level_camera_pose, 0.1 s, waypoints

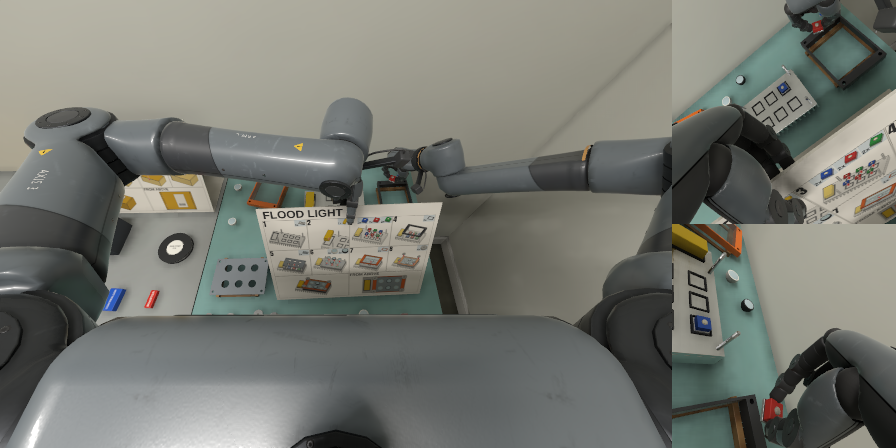R 188 574 486, 10 97 21, -74 -7 67, 6, tips 16 30 124, 25 60 125, 6 45 66, -13 42 59. L 31 444 265, 2 87 -49, 4 -49 -87, 26, tips 17 -25 123, 25 -68 125, 6 -68 125, -13 -41 67. Base. Head 0 62. Camera 689, 0 88 47, 100 0 0
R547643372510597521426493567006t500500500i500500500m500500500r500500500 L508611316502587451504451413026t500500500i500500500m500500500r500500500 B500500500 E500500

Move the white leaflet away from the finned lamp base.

R547643372510597520426494567000t502508498i499494497m500500499 L508611316502587451505451413021t500496500i500505500m500505500 B501500500
